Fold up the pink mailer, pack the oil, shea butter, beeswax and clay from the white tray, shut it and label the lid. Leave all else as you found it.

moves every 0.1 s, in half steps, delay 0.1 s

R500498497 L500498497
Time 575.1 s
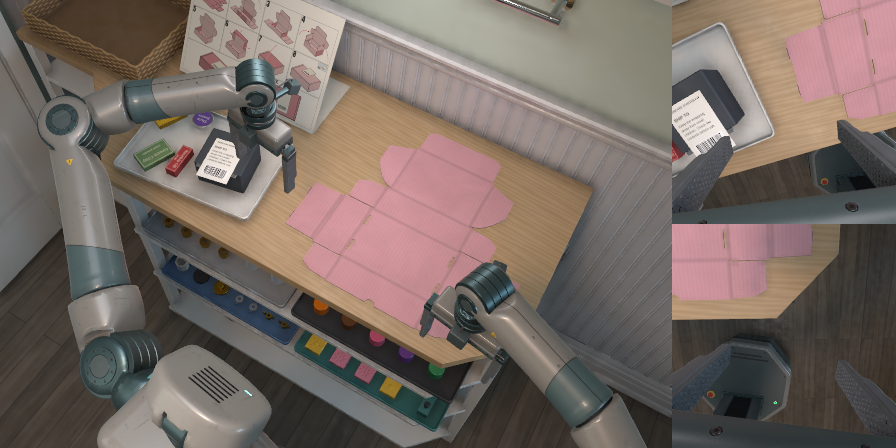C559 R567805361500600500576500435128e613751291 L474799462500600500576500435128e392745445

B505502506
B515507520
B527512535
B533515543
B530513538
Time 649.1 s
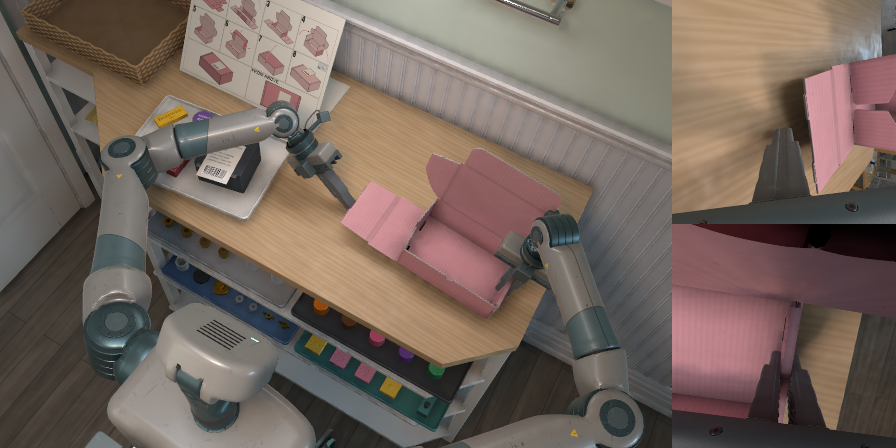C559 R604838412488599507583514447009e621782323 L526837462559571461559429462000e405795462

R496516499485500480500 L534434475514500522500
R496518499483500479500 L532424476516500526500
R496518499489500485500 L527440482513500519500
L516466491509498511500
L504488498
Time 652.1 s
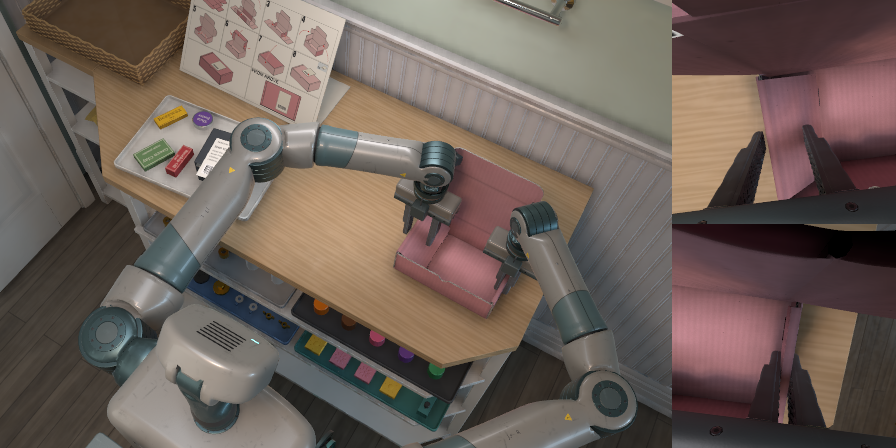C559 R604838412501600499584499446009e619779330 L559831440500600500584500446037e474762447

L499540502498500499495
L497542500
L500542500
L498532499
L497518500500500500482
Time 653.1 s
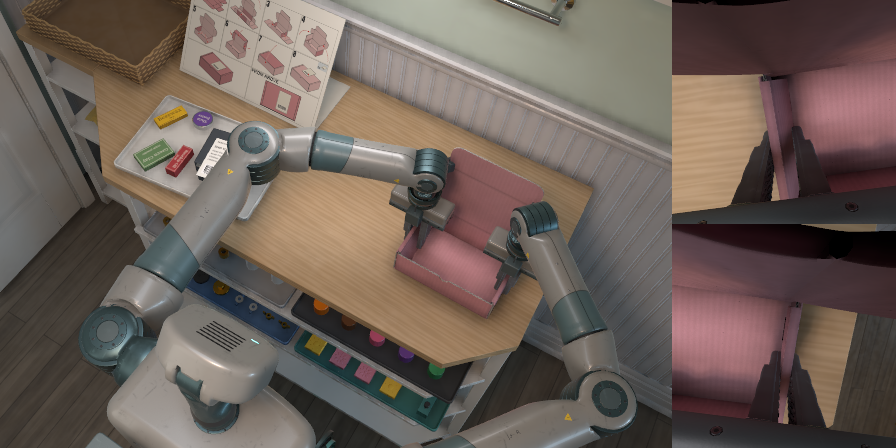C559 R604838412501600499584499446009e619779330 L557837441502600499584498446018e471767449

L495502504502500504491
L496510502502500504492
L498520499500500503494
L501530498500500500495
L501538498500500500495
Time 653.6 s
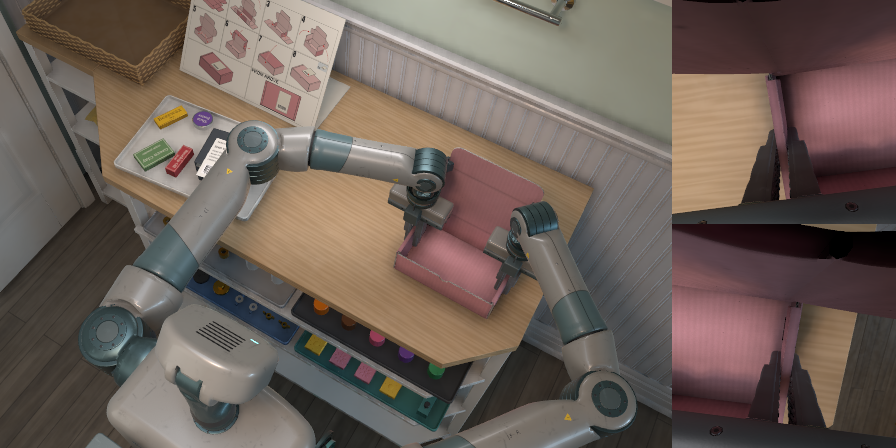C559 R604838412501600499584499446009e619779330 L556837442500600500584499446009e472767449

L501540498
hold
hold
hold
L501540498
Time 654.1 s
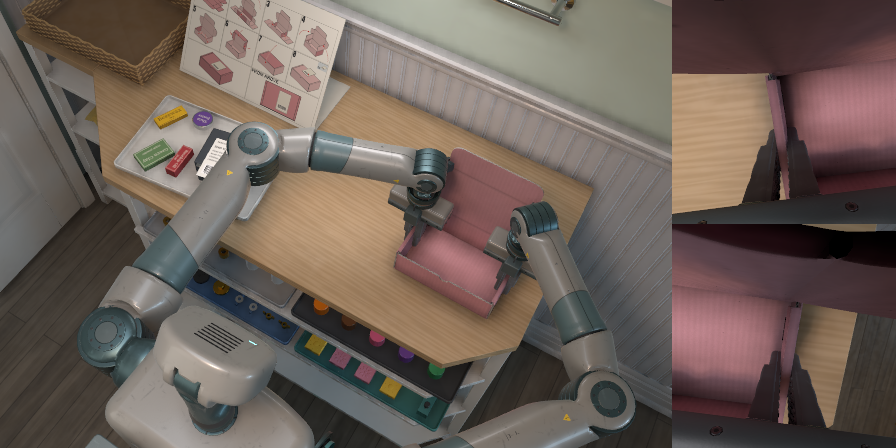C559 R604838412501600499584499446009e619779330 L556837442500600500584500446009e472767449

L501528498
L501510498
L505502496498500499523
L514506490
L516508487
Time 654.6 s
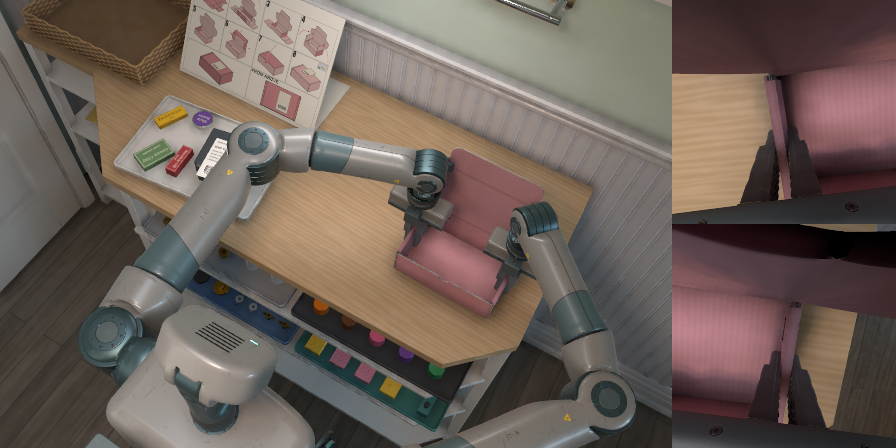C559 R604838412501600499584499446009e619779330 L557838442500600500584500446032e473767449

hold
L500496497500500500482
L492494504
L496492499500500497492
L494488501
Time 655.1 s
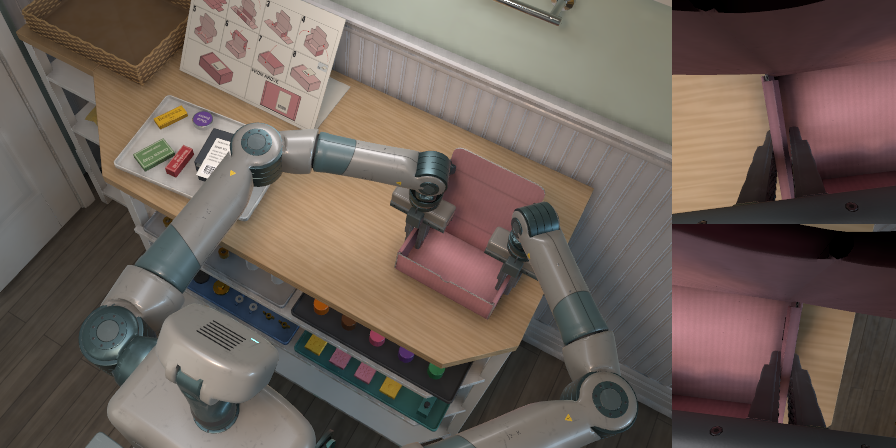C559 R605838412501600499584499446009e619779329 L557839442500600500585500447009e473767449

L496488499500500497495
L497490500500500497495
L497496500
L498504499
L500512500
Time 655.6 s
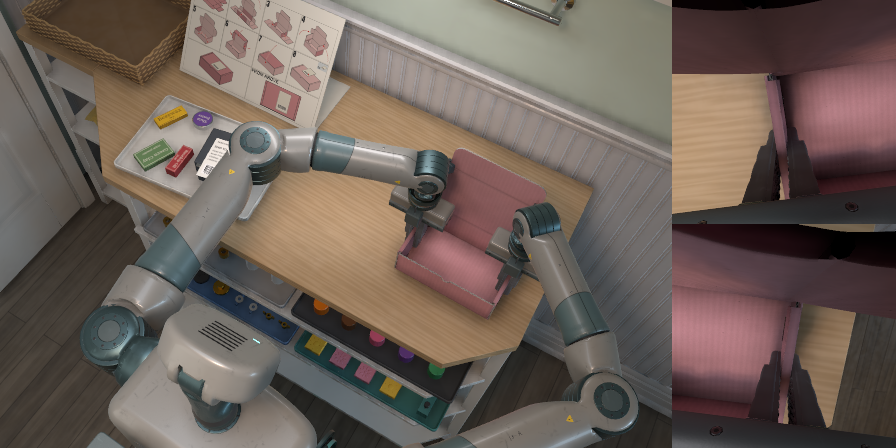C559 R605838412500600500584500446009e619779329 L557838442500600500585500447009e472767449

L500518500
L500524500
L500532500e503512500
L498536499500500500500e503516500
hold
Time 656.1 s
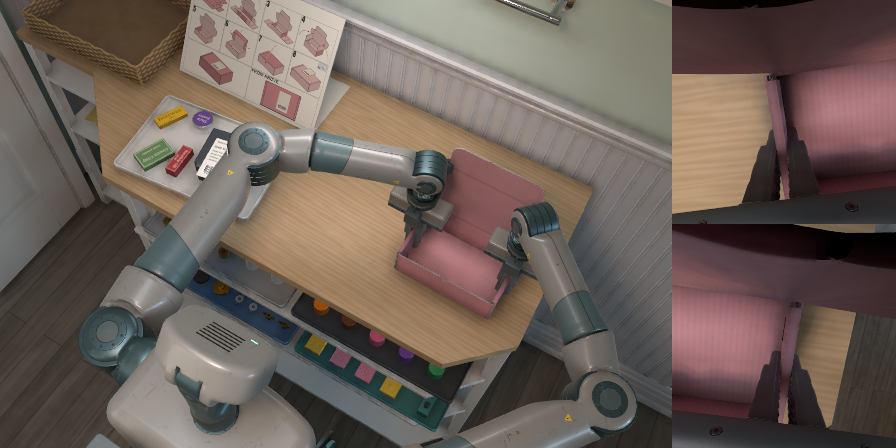C559 R605838412501600499584499446009e619779330 L557839442500600500585500447009e472767449

hold
R496508502497500500500 L500518500
R499502502499500502515 L501504498498500499507
R499500502 L501500498
R502494501500500500500
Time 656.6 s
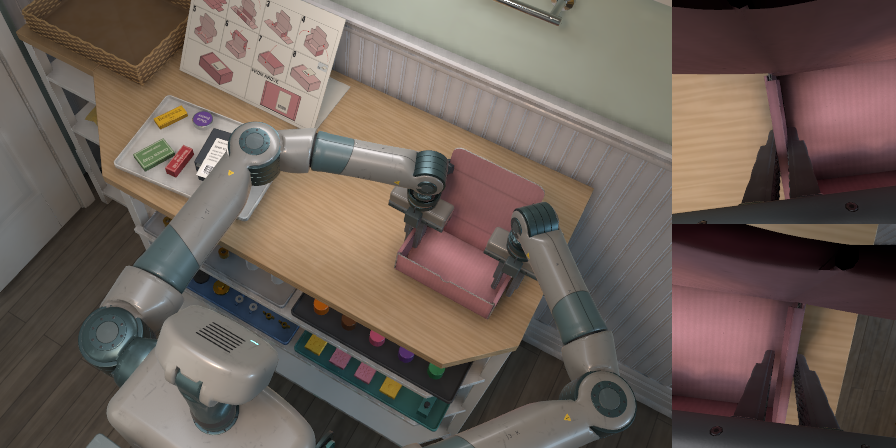C559 R604839413500600499584500446024e619780330 L557839442500600500585499447009e472767449

hold
R497484498
R495442497
R491398499503500502497
R477384501513512509500
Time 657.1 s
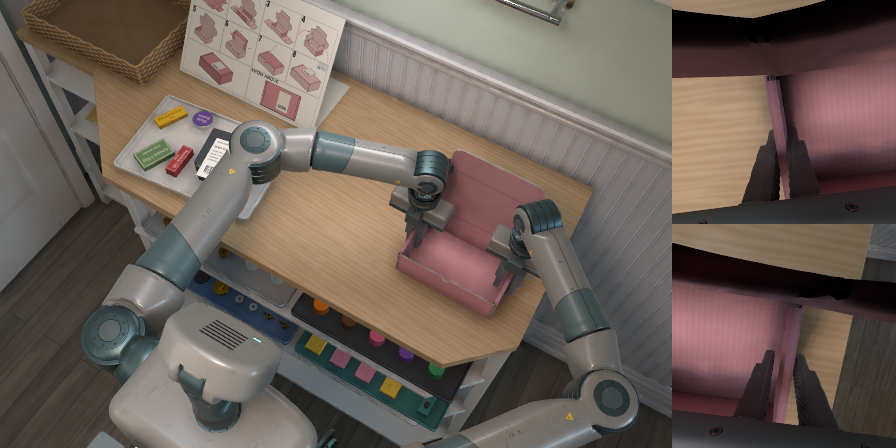C559 R605831412500600500584500446022e619776330 L557839442500600499585499447009e472766449

R461404504523524516493
R444440507533540526500
R427460517542550531493
R415470521548556536500
R403474530553558539493
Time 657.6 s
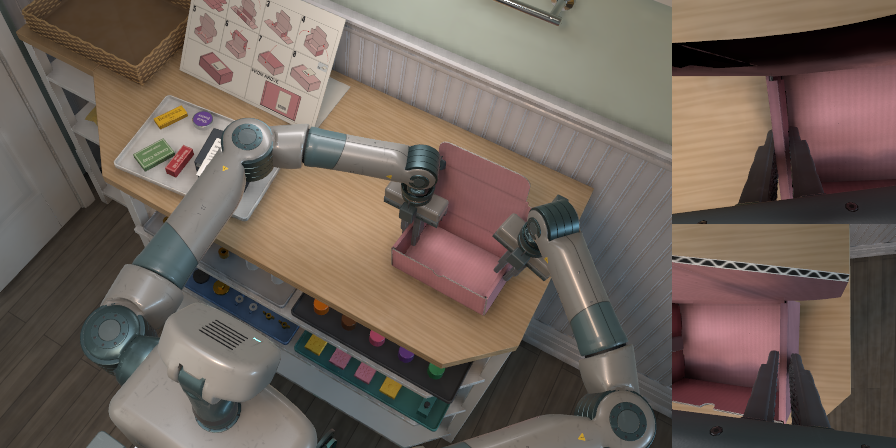C559 R598818412491597522565523428015e623775317 L555839444504600497584495446014e467768452

R396476534556558542500 L517498480507496507490
R387478543560556547492 L524498473507496507492
R373484556562546548492
R504504501491490496500 L501498496500500500500
R520516502 L504498491
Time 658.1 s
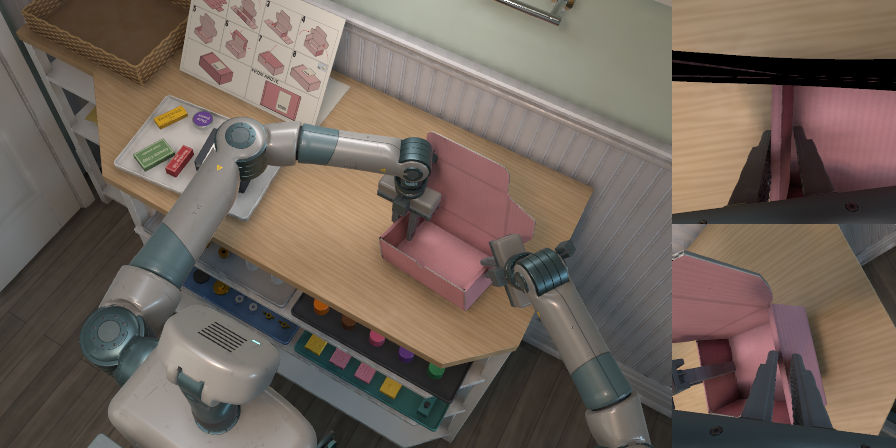C559 R590812411492585551534551421014e625779302 L552839448504600495584494445025e464769454

R528522505472468488493
R503508502492486501494
hold
R500498493503500502495
R506482492502500501500 L487500505507498507500
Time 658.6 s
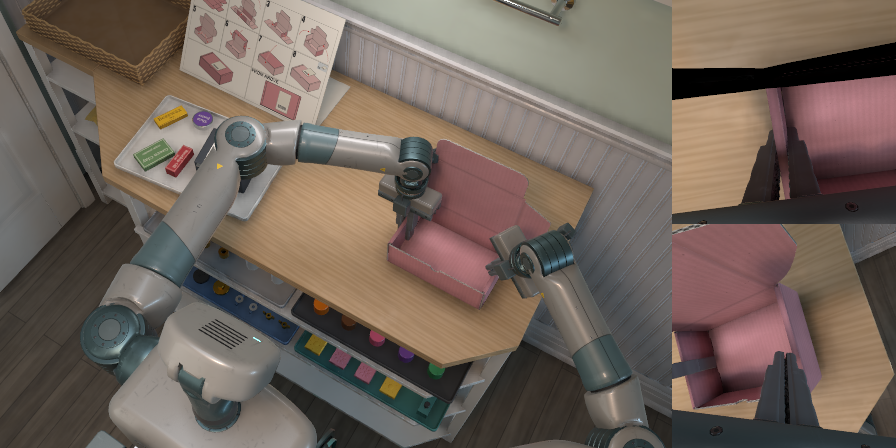C559 R594815412490591539547539421000e625777308 L553839446503600496584495445009e465768453

R520454482 L470498518514498512500
R526442479497492498510 L451496532515498513500
R522454489492478494500 L435498540512498511500
R511478505485464490520 L424498549
R501490520482456487500 L416502554
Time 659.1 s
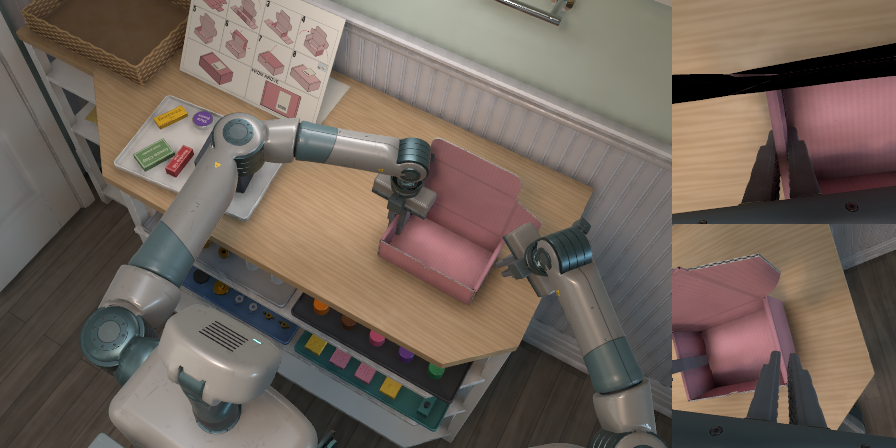C559 R598807409489593535555535425020e624774309 L544838452497600501585503447009e461766455

R497496522479452485510 L416504554
R501494520480452483500 L420504549
R502492518481452485510 L429502543505500503500
R502492518481452485500 L438504537
R502494518481452485510 L453504528
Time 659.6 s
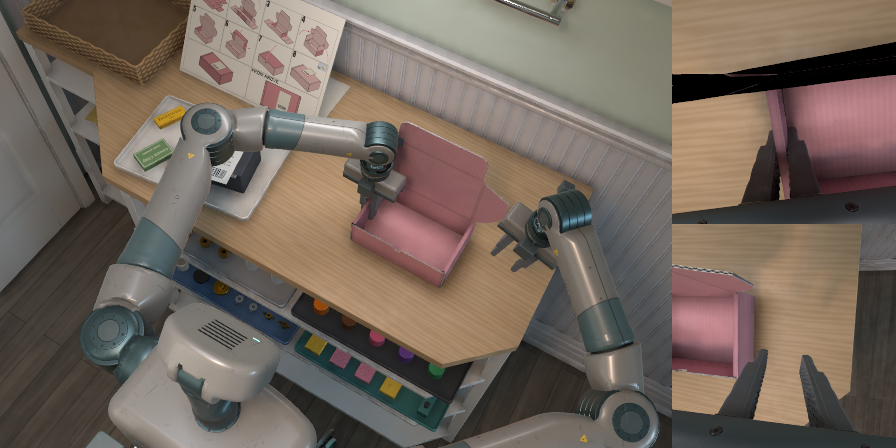C559 R599806414489598517581519445040e620769324 L530838462498600501585502447009e446766460

R502494518481454485500e471462570
R503494519481454485510e468448563 L484504509505500503515
R503492519481454485500e465440561
R504492515485460487500e468448553 L494480501
Re479468534 L497438500503500502500
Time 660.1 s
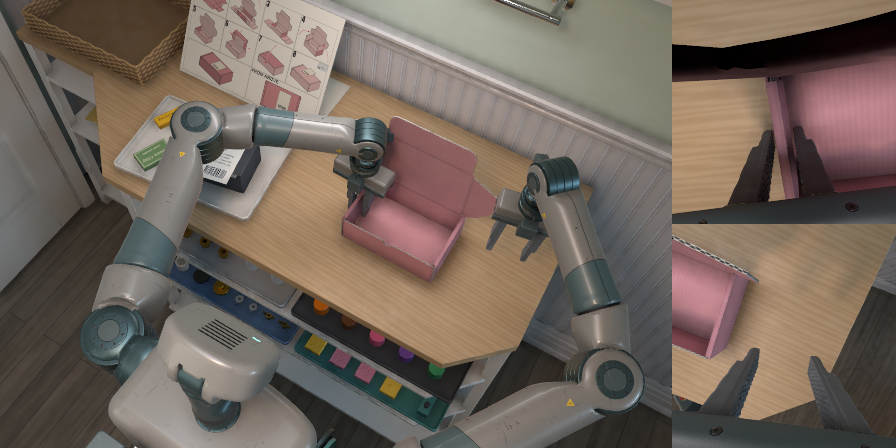C559 R600805418496600501596504474060e614760336 L526839464497600503585504447024e443766461

R500496503495490497500 L498400499
L500380497
L473386496502498501500
L427406496504496498500e430446502
L377436505507496497504
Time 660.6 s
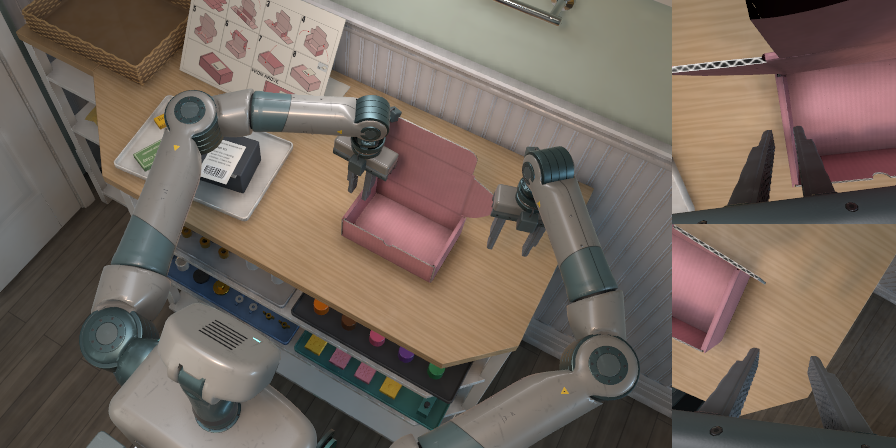C559 R600805419497600499597503478060e613758338 L523818464496600504585505448024e440754459

L347464520508496496500
L334486535505496496503
L333498544505496496500
L332500549504496498504e336518491
L333500547504496498500e338518480
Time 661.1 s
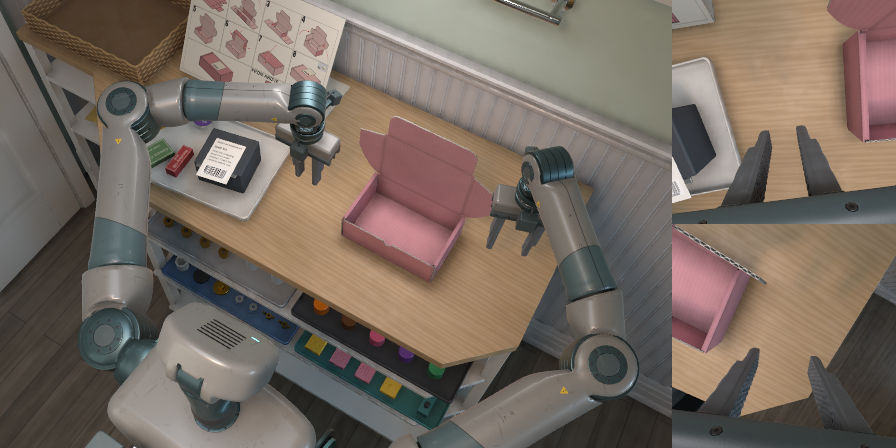C559 R600805419497600499597502478060e613758338 L490814471500600509587505451035e406754461

L333498547506496499503
L333498547507496497500
L333500547507496497504
L333498547
L333498547506496499503e367536439
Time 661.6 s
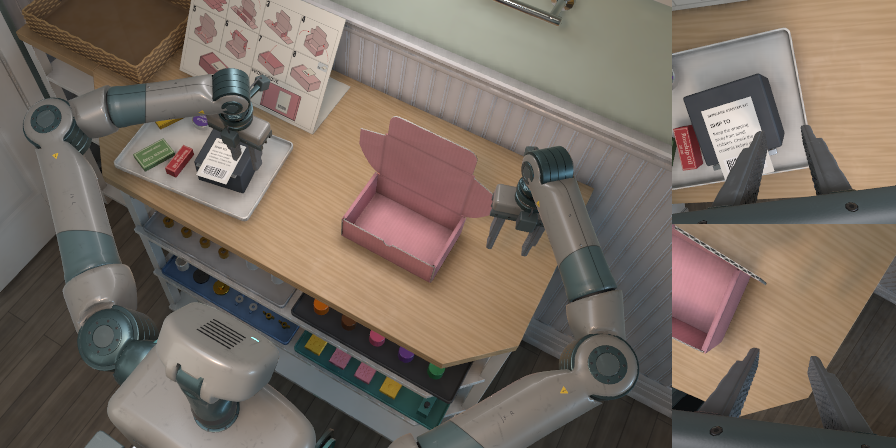C559 R600805419497600499597502478060e613758338 L456814481502599513588504453042e372760452

L336498547506496499500e378534434
L337506545507496497500e385538430
L339522542507496497500e395542427
L368528532
L419520519
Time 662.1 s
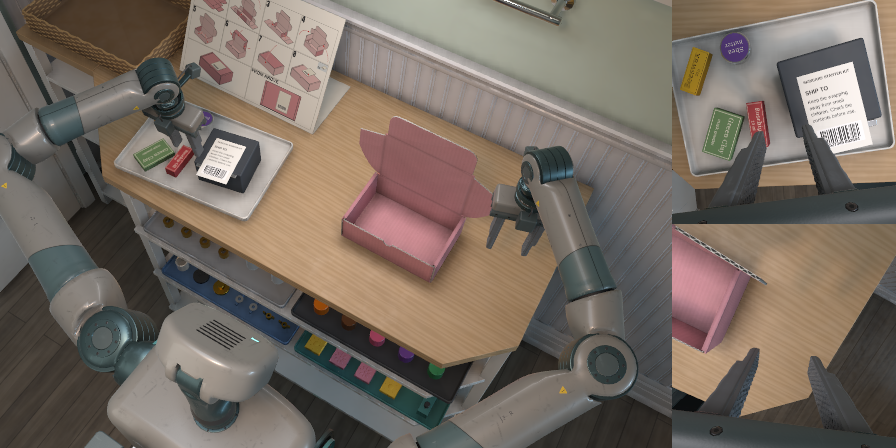C559 R600805419497600499597502478060e613758338 L422817491504598517589504455045e348768437

hold
hold
L501498498
L500498497
hold
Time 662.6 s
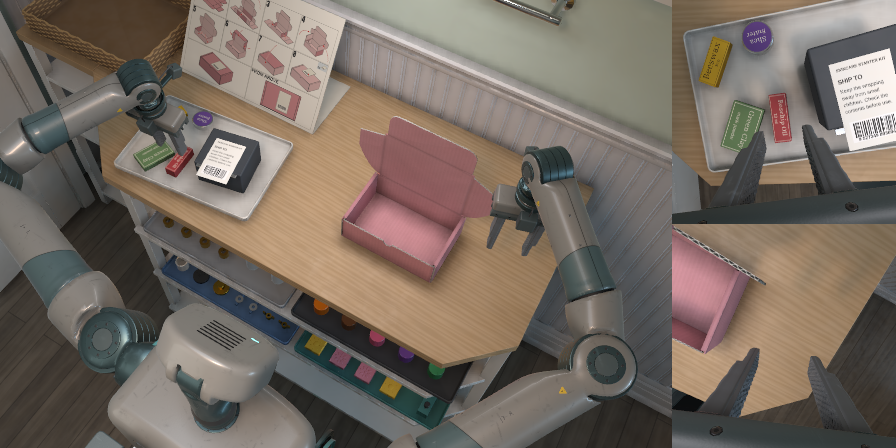C559 R600805419497600499597502478060e613758338 L418818492504598518590504456045e345770435

hold
R501498496 L501496496
R501498491 L500494493
hold
hold
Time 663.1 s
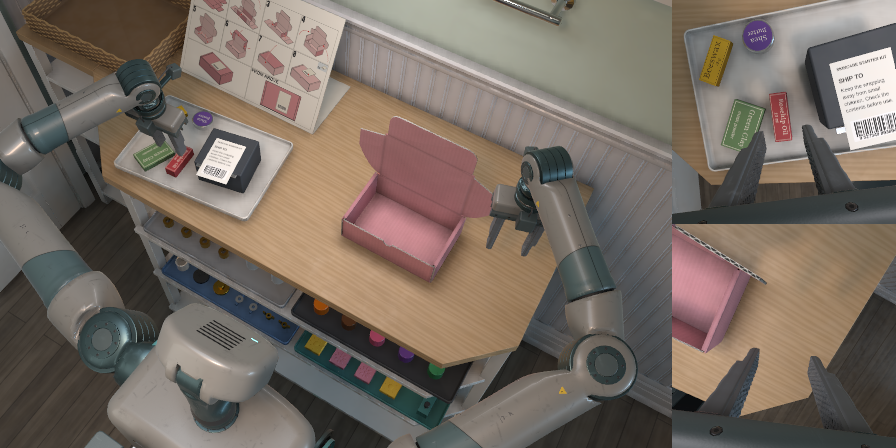C559 R600805419497600499597502478060e613758337 L418818492504598518590504456045e345770435

hold
L501498498
hold
L501500498
L495530497500502497500
L490570498497502493500
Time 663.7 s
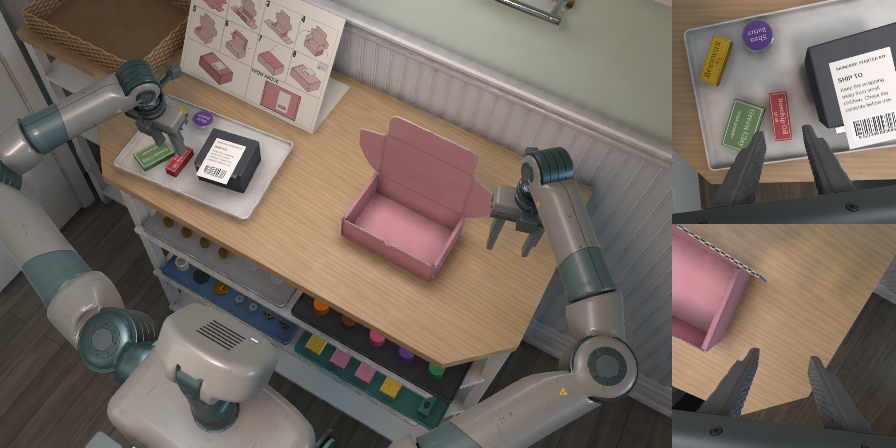C559 R600805418497600499597502478060e613758337 L418818492504598518590504456045e345770435

L487602498496502492500
L491612499
L497592498
L501562496501500498497
L500532497
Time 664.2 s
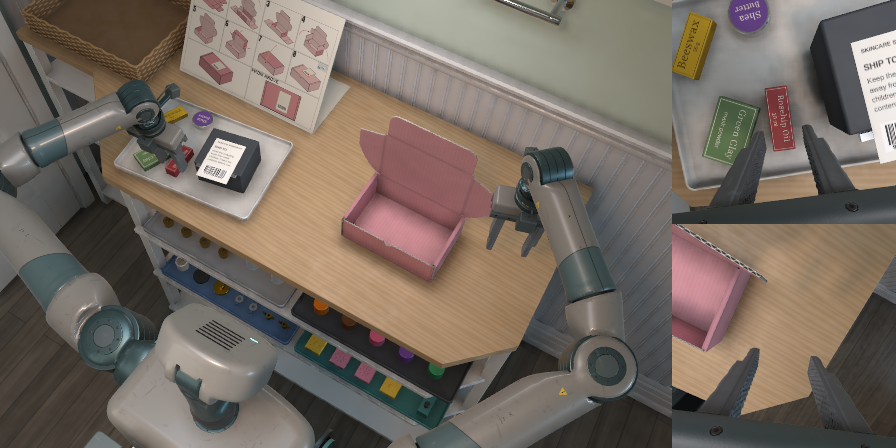C559 R600805418497600499597502478060e613758337 L416837492507599515589500455045e341776432

L497512498501500498480
hold
hold
hold
L501496498502500501494
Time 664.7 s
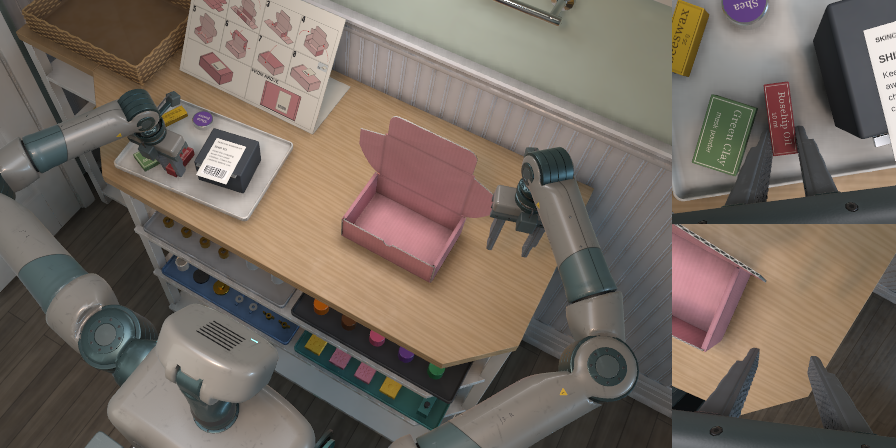C559 R600805418497600499597502478060e613758337 L416840492508598516589500455027e341776432

L501464498
L501422498
L501416498
L500442497
hold
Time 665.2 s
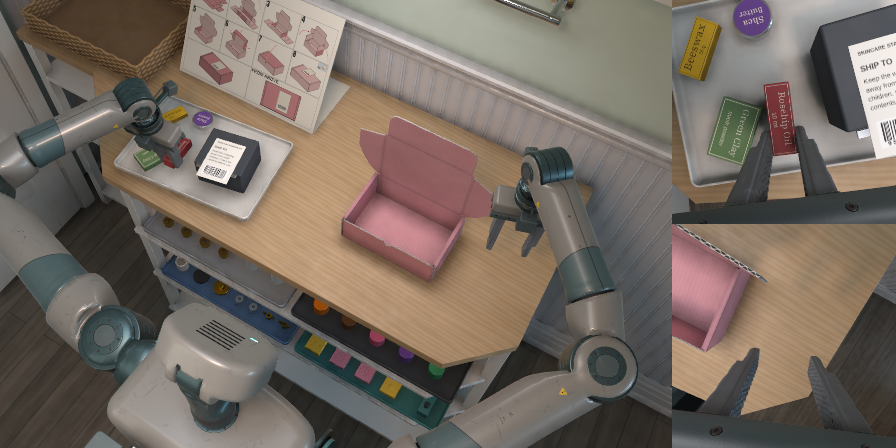C559 R600805418497600499597502478060e613758337 L416829492508598516589500455027e341774432

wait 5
L502498497
hold
hold
L501496498
hold
hold
L501442498
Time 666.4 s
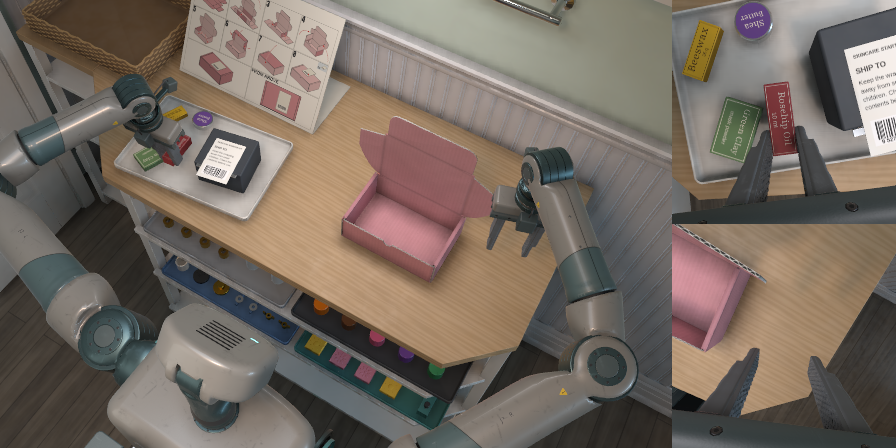C559 R600805418497600499597502478060e613758337 L416829492508598516589500455027e342774432

L508396496e519466515
L549392483500502500500
L596428467
L637470457499504502500
L656490455
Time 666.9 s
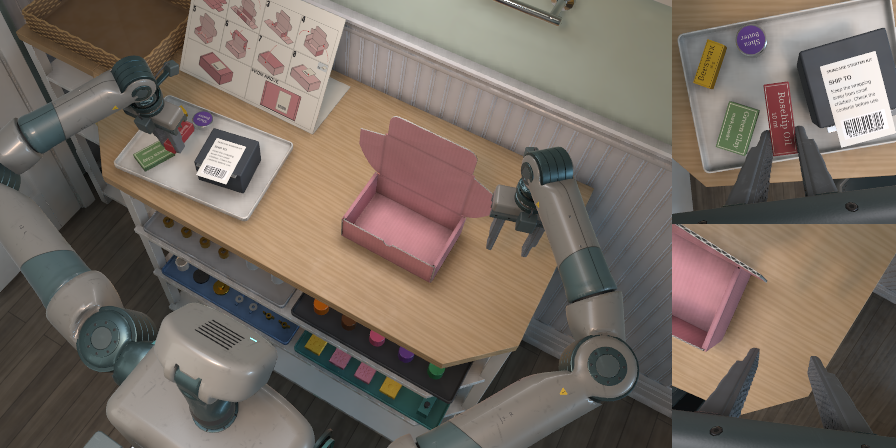C559 R600805418497600499597502478060e613758337 L425814489508598516589500454027e350767439

L661496451498504499500e607462570
R500498497 L663496448e612462566
L661496447500504497500e626462564
L663496448501504498500e634464559
L662498450501504498500e640470554
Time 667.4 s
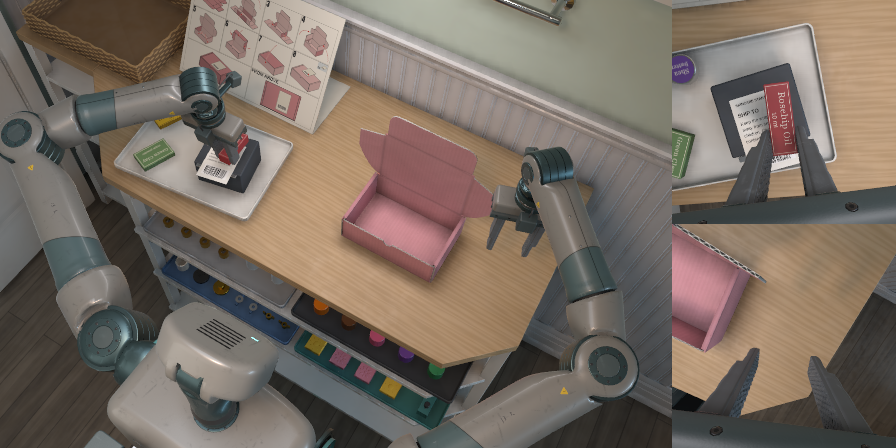C559 R600805418497600499597502478060e613758337 L458813480508598516588501452027e374759453

L662498450501504498500e648472547
L662498450e653474539
L662498450501504498500e658476529
L662498450e662478520
L662498450498504499500e663484511
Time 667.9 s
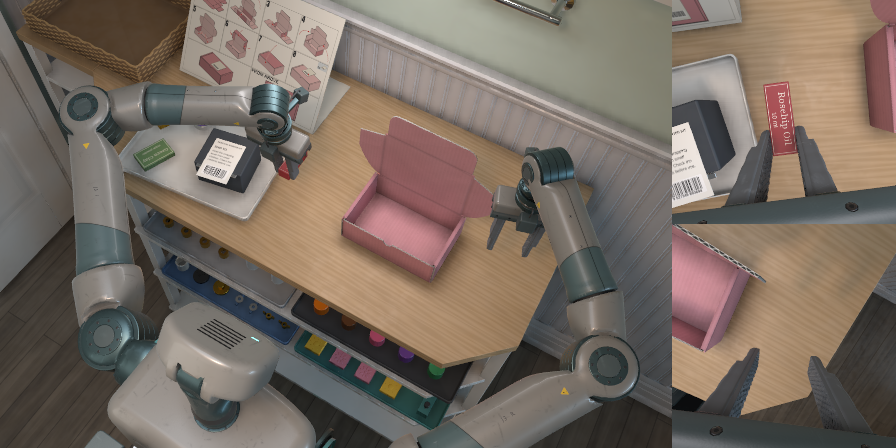C559 R600805418497600499597502478060e613758337 L492813470508598516587501450027e405753460

L661498447500504497500e663488501
L661500444500504497500e662490491
L657504439
L653506434501502498500
L651510430
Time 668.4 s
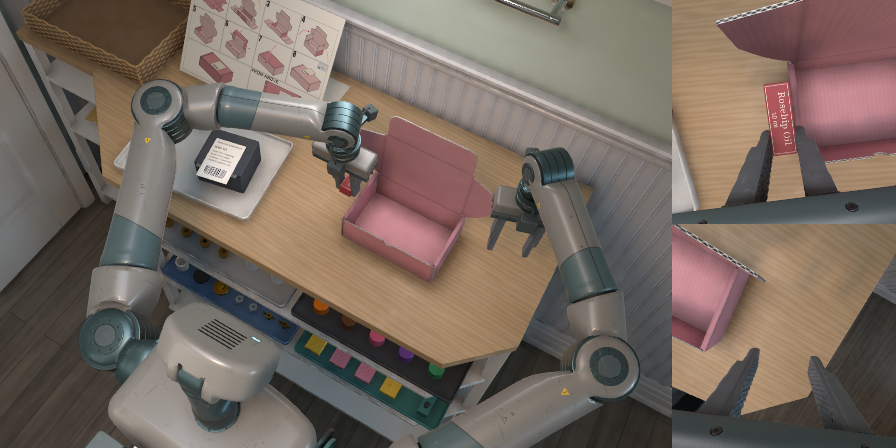C559 R600805418497600499597502478060e613758337 L526814459508599515585500448027e439750458

L652510428501502498500
L652512428
L646516431
L613548440502502497500
L578580452
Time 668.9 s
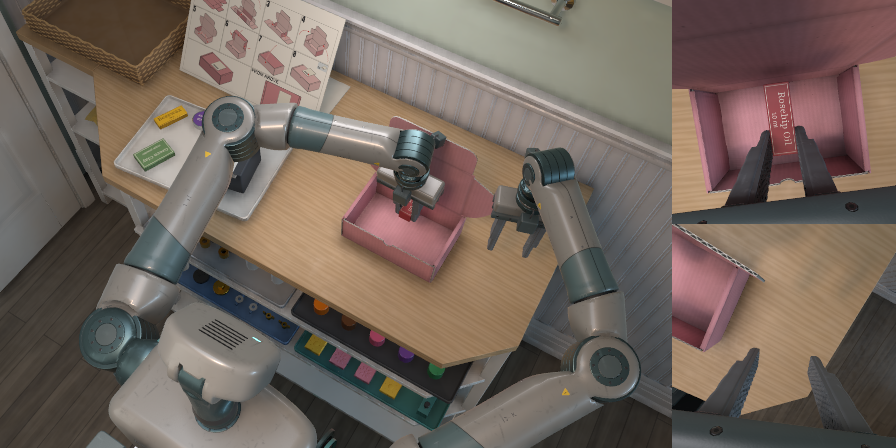C559 R600805418497600499597502478060e613758337 L558817444508599514585501447027e470753447

L544596472
L527588489
L514574500
L506562502e514532498
L500546500e507526500
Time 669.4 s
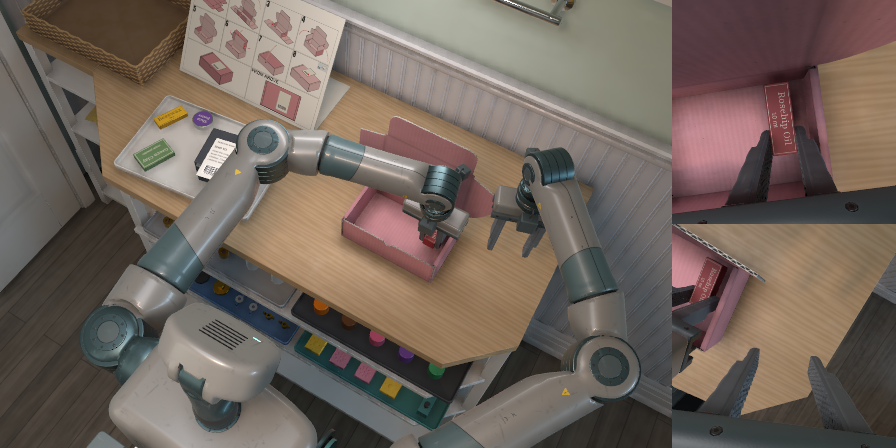C559 R600805418497600499597502478060e613758337 L567835440509598515585500447027e477763445

L497532500
hold
hold
hold
hold
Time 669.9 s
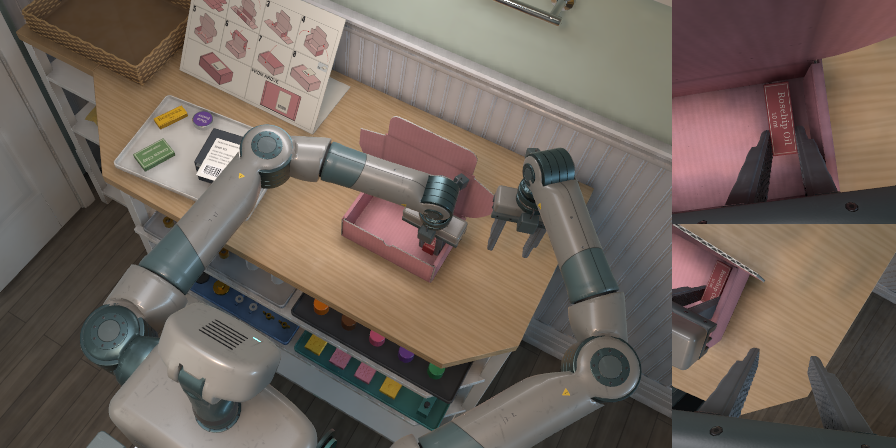C559 R600805418497600499597503478060e613758337 L567840440510598515585500447027e477765445

hold
hold
L494500501
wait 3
L496500499
hold
hold
L496500499500500500510
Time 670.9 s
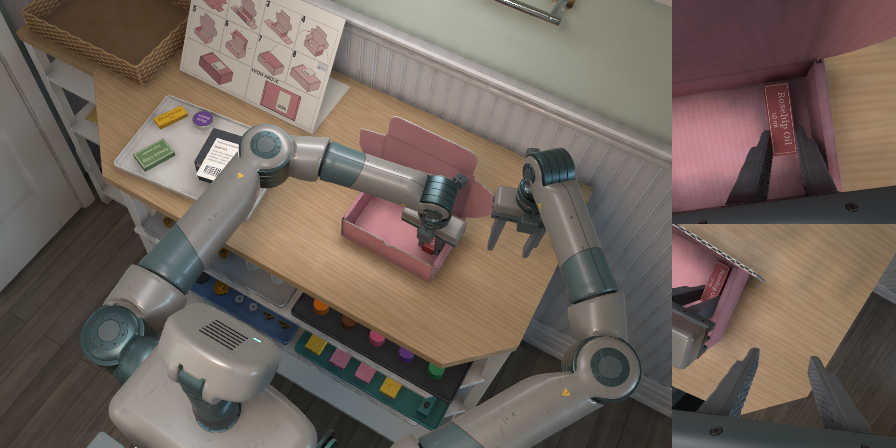C559 R600805418497600499597503478060e613758337 L567841440510598515585500447027e477765446

L496500499500500500506
hold
hold
L498480499
L498444499
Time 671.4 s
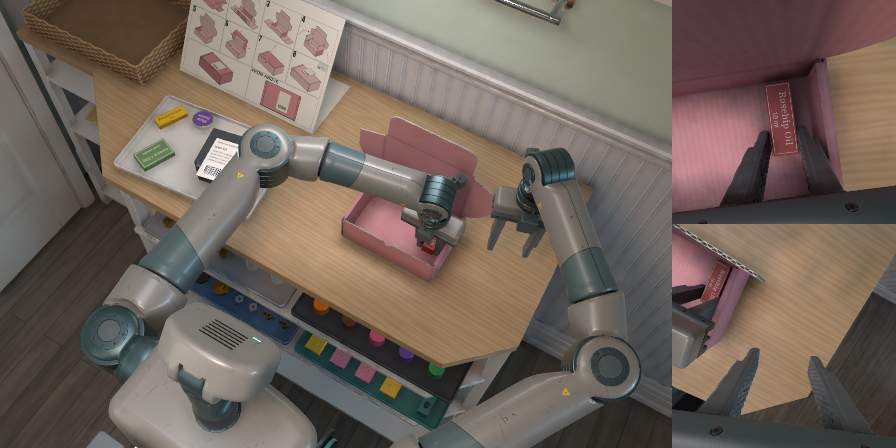C559 R600805418497600499597503478060e613758337 L567840440510598515585500447033e477765446

L491404503
L478376511
L446382526500498500500
L405412546500496500500
L367448561499494502500
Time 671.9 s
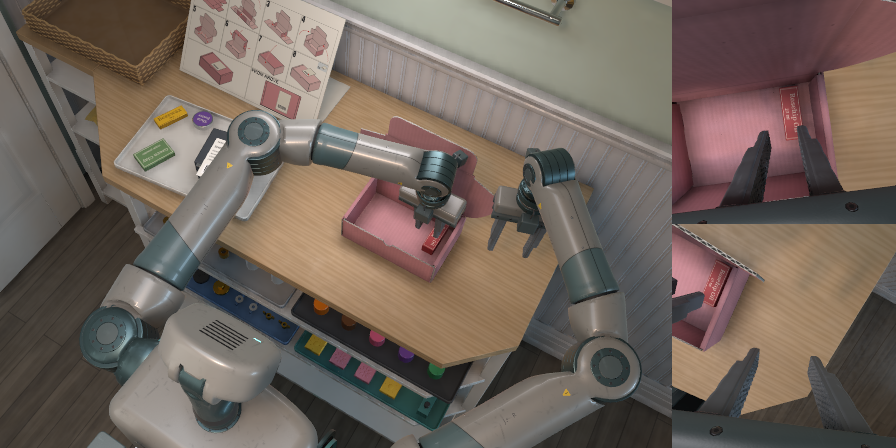C559 R600805418497600499597503478060e613758337 L560820443510598516585500447033e469754448

L345470568499494502500
L339478570499494502500e350488551
L337478569499494502500
L339480573499492502504
L344484581499490502500
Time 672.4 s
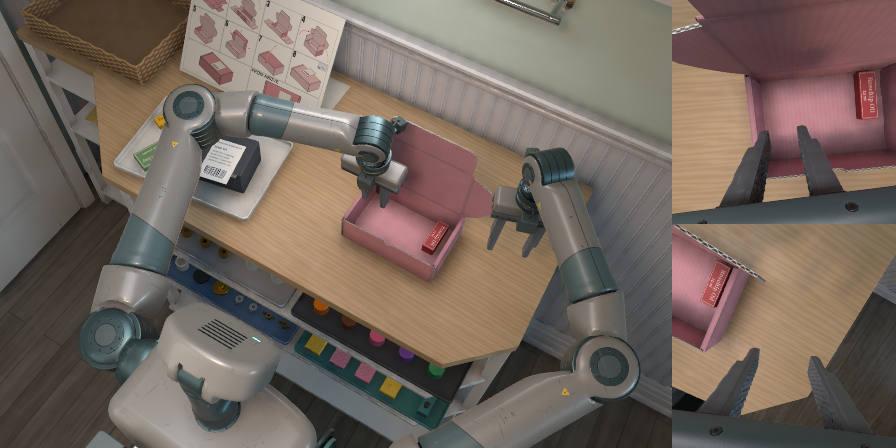C559 R600805418497600499597503478060e613758337 L528814458509598516587500451037e437750459

L349492590499486502505
L355496599499484502500e367514509
L358498603499484502506e377512502
L360498607502484501500
L360498607502482501505
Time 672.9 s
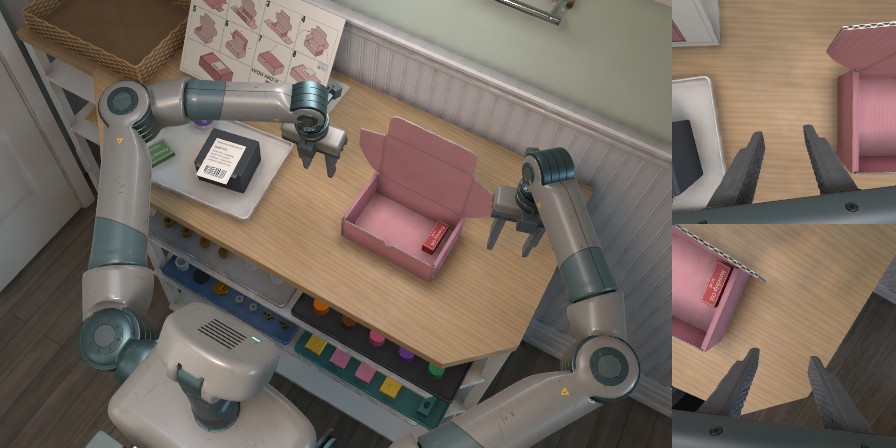C559 R600805418497600499597502478060e613758337 L498813479507598516592499460048e408753461

L361498605502482501500
L359498604502482501506
L359498604500482503500
L361498605502482501506e425516482
L361498605500482500500e437512483
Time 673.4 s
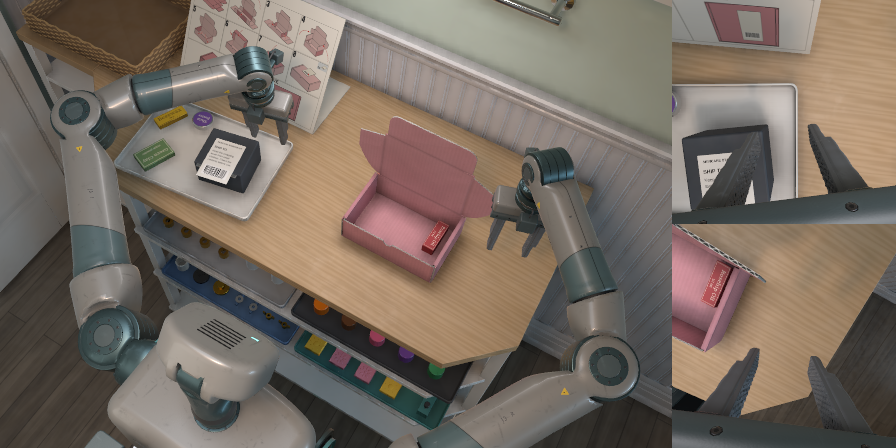C559 R600805418497600499597502478060e613758337 L469814501505598517596500473065e387758458

L361498605502482501504
L360502603502484501500
L361508601502484501500
L359520597502486501500
L378524581502488501500
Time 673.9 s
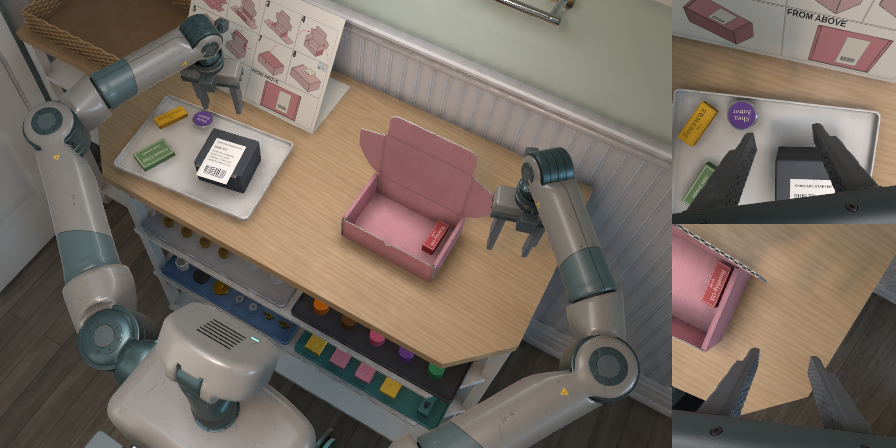C559 R600805418497600499597502478060e613758337 L440815523503599517599499484069e376762454

L421518550
hold
L493500503
hold
hold
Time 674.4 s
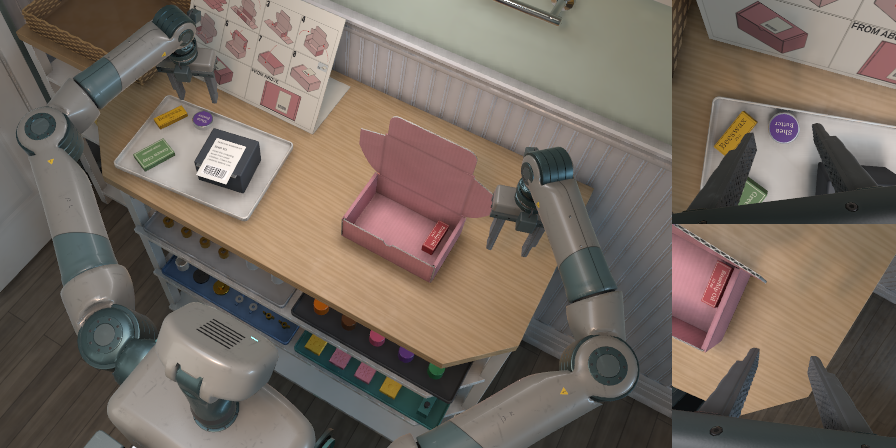C559 R600805418497600499597502478060e613758337 L430818530502598517599500487069e373764453

hold
hold
L502496497
L506494495
hold
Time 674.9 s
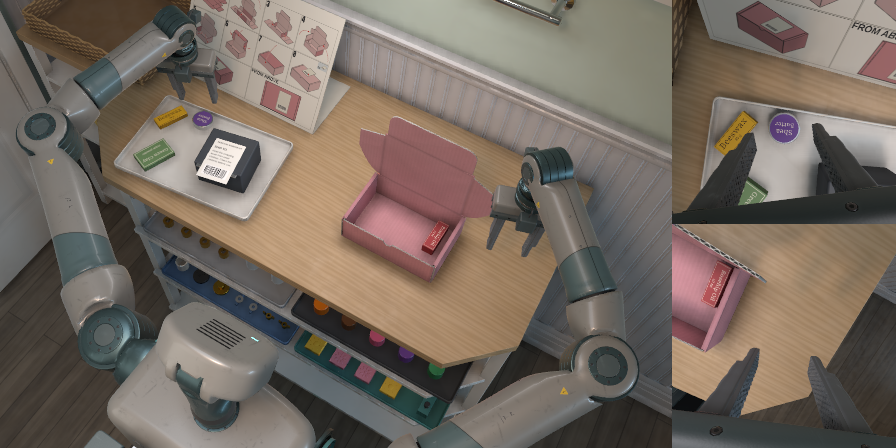C559 R600805418497600499597502478060e613758337 L430818530502598518599500487069e374763453

hold
hold
hold
L497538498500490500503
L494580498500480500500e501526506
L494612498e498536503
